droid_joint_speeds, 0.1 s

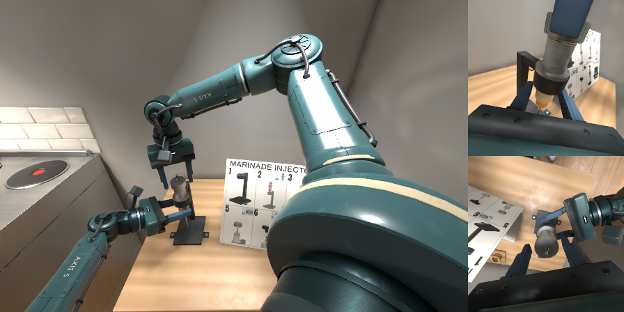R joints -49 139 42 98 -62 71 -118, 474 -261 1021, -1 0 -100, 40 92 -1, 59. L joints 52 -16 -50 37 -75 61 -86, 474 -260 914, -21 -94 -26, -98 22 0, 51. Torso joints 402. Base. Head -49 32. Camera 88 -68 1352, 56 -64 -52, -75 -66 0

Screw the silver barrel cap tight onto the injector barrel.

[-0.08, -0.08, 0.15, 0.03, -0.14, 0.06, -1.31, 0.46, 0.00, -0.01, 0.00, 0.00, 0.00, -0.01, 0.00, 0.54, 0.000, 0.000, 0.000, 0.00, 0.00, 0.00]
